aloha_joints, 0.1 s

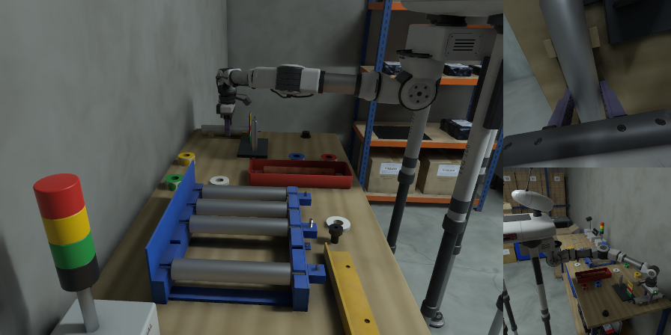R joints 8 93 103 54 79 82 -55, 791 -386 23, 0 -1 -100, 12 99 -1, 40. Torso joints 646. Base. Camera 773 1018 500, -5 -91 -42, -100 5 1
[0.147, 1.631, 1.790, 0.946, 1.385, 1.427, -0.957, 0.37, 0.646, 0.000, 0.000, 0.000]

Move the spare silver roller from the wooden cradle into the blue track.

[0.147, 1.631, 1.790, 0.947, 1.385, 1.427, -0.957, 0.27, 0.646, 0.000, 0.000, 0.000]
